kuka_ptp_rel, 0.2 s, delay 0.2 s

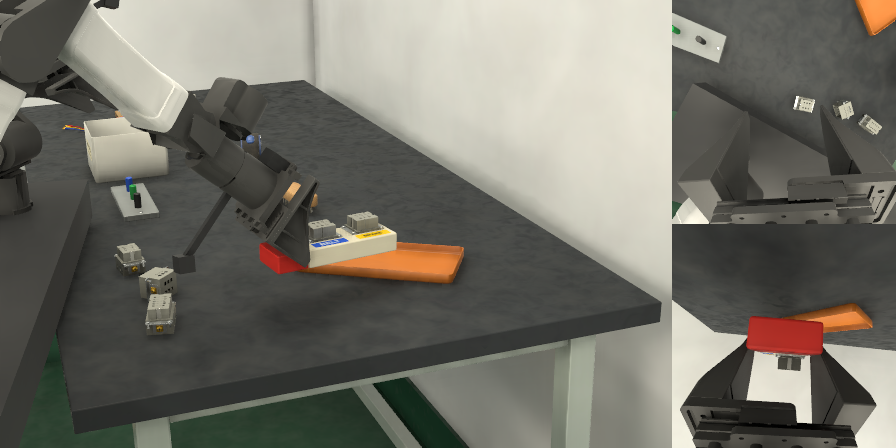R joints 44 34 100 0 107 16, 467 41 76, 70 27 -66, -36 93 0, 58. L joints 27 -50 131 82 100 -115, 214 301 232, 35 3 -94, 61 -77 20, 75. Camera 388 -1204 559, 10 94 -34, 99 -12 -3

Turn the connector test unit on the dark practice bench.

R: PTP_REL {A1 0.95, A2 3.68, A3 -6.53, A4 7.49, A5 7.37, A6 9.87}
R: GRIP(47.8)
